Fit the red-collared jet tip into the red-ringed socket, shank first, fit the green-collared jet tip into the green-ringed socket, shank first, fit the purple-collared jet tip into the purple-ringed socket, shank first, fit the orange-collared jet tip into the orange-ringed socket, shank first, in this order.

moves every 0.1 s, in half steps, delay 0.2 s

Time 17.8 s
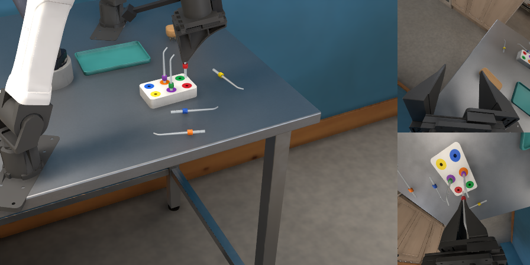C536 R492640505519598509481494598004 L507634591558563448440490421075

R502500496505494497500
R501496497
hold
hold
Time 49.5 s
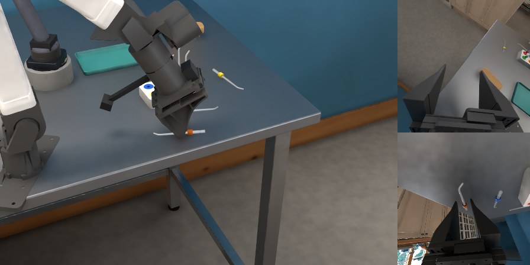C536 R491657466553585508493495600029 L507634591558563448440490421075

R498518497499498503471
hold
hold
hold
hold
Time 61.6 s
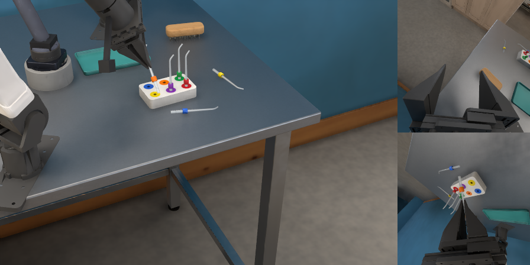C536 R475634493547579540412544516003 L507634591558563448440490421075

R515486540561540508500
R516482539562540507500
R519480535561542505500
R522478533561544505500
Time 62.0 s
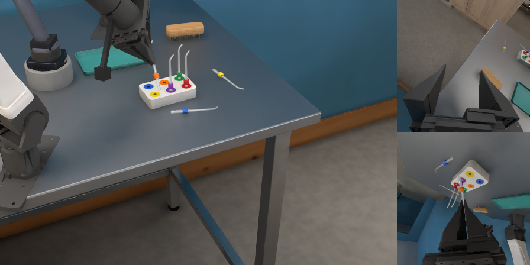C536 R476634497551571548414535539003 L507634591558563448440490421075

R526478531561544505500
R524476532561544505500
R522478533560542504500
R516480535559540505500
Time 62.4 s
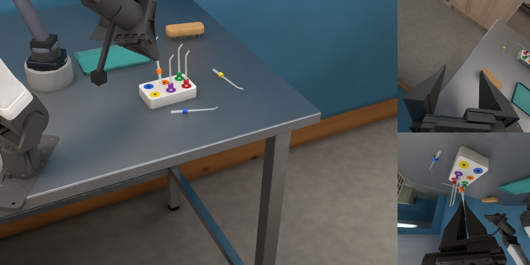C536 R478633500557562554422522558003 L507634591558563448440490421075

R510486536554536505500
R507498531545532506500
R505510525536526506500
R504516519526520505500
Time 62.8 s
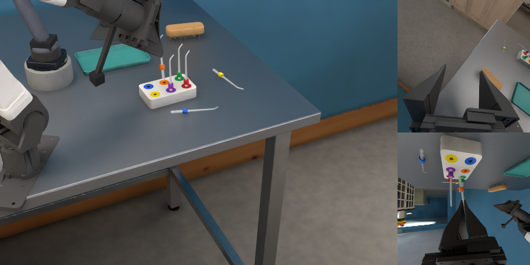C536 R479632503563554557430508570003 L507634591558563448440490421075

R502522511
R501524506509510504500
R499524503
hold
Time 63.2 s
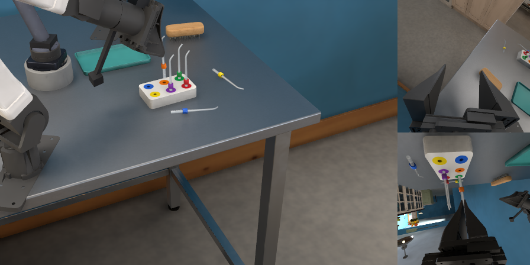C536 R479634505566549557435498576003 L507634591558563448440490421075

R497514502
hold
hold
hold
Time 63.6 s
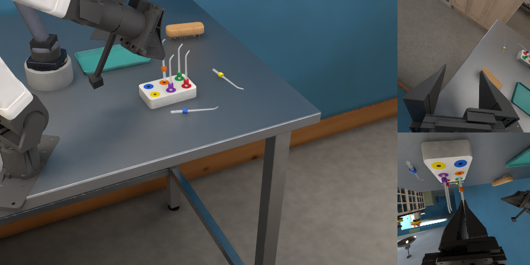C536 R479635506566548557437496577003 L507634591558563448440490421075

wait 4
R501496506504502500500
R503486510509504499500
R501490506506502499500
R498496501502500499500
R499498498500500500500
hold
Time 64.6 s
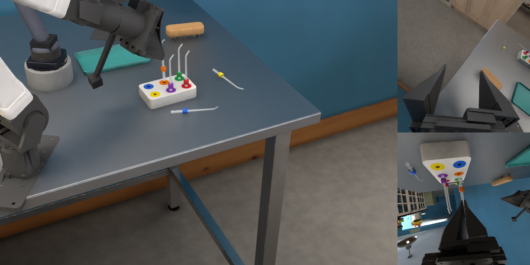C536 R479635506567548557437495578003 L507634591558563448440490421075

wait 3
R497508499497500502500
R497518499495500503500
R497524499493500504500
R499528498491500505500
R499530498
R498524497493500504500
R498522497
hold
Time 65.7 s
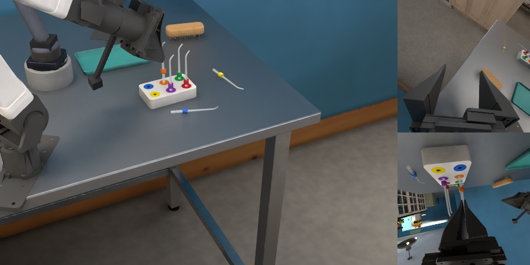C536 R479637506566550556437495578003 L507634591558563448440490421075

hold
R497516495495500503500
hold
hold
R499514498498500501500
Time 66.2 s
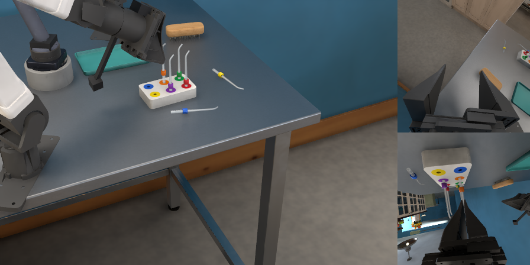C536 R479638506566551556437496578003 L507634591558563448440490421075

R502516499501500502500
R503518501503500501500
R503522501
R501526502
R500528500
R502528499
R501526497
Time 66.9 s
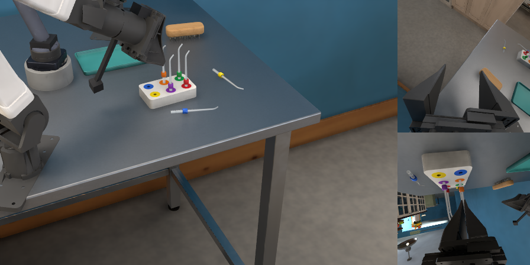C536 R480639506566550556437495578003 L507634591558563448440490421075

R501522497
R499518498502498503500
hold
hold
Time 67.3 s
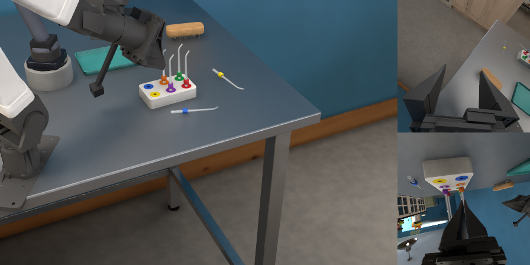C536 R480641506566550556437495578003 L507634591558563448440490421075

R499508498498500501519
R497502499499500498500
R497498499
hold
